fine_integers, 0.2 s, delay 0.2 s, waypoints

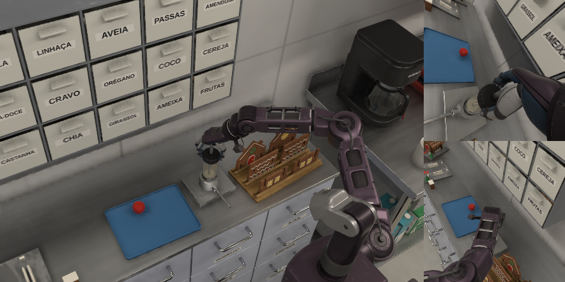R 596 -66 162, 0 -1 -100, 76 65 0, 47, tips 13 9 105, 20 68 105, 5 69 105, -8 34 52, -18 33 47. Base. Camera -207 556 1322, 54 -42 -73, -56 -83 6
59577,-6649,16184,13061,28492,-64,4685,1301,896,10454,2039,6824,10514,496,6858,10513,-817,3350,5232,-1754,3287,4734,0,0,0

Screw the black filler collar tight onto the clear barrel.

59533,-6580,16270,18905,25095,26,3242,1506,3983,9751,1830,5174,10218,436,5189,10111,-819,3352,5089,-1711,3345,4556,37,-64,-2
